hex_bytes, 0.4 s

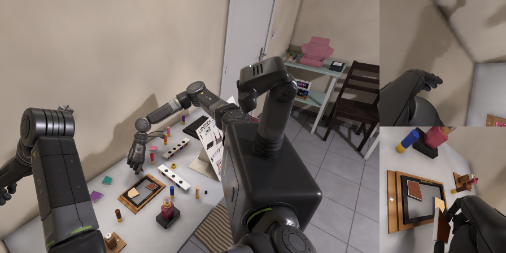R -254 807 766, -33 94 -4, 13 1 -99, 21, tips 17 22 106, 17 71 108, 6 45 62, -10 42 56, -22 42 51. L -362 435 341, 0 100 0, 100 0 4, 96, tips 15 12 123, 21 -106 124, 4 -106 125, -13 -107 122, -28 -104 102. Base. Camera 1732, 1 58 81, 100 -1 0

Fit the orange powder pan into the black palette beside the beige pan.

869ACC8D86327F134AEF8800800800800800800800800800800800800800800800800800800800800800000800800800800800800800800800800800800800800800800800800
